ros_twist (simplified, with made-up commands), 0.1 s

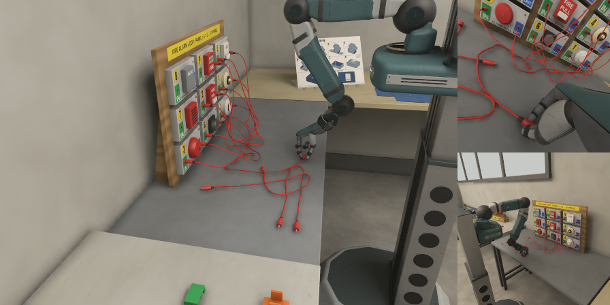R 351 20 815, 4 20 -98, 96 -28 -2, 3, tips 15 33 125, 16 58 126, 7 44 71. Base. Camera 155 1236 1442, 34 -83 -45, -93 -36 -4

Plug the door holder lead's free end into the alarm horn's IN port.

twist: {linear: {x: 0.018, y: 0.001, z: -0.001}, angular: {x: -0.52, y: 0.06, z: 0.83}}
gripper: {position: 0.000}
thumb: {thumb_x: 0.000, thumb_y: 0.000, thumb_z: 0.000}
index: {index_x: 0.000, index_y: 0.000, index_z: 0.000}
middle: {middle_x: 0.000, middle_y: 0.000, middle_z: 0.000}
cmd_vel: {linear: {x: 0.000, y: 0.000}, angular: {z: 0.00}}
